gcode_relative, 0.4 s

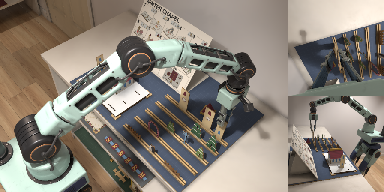R 625 -243 968, 0 0 -100, -100 1 0, 22. Base. Camera -45 -543 1914, 42 48 -77, 75 -66 0

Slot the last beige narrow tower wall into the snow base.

G91 G1 X-0.2 Y0.3 Z-5.6
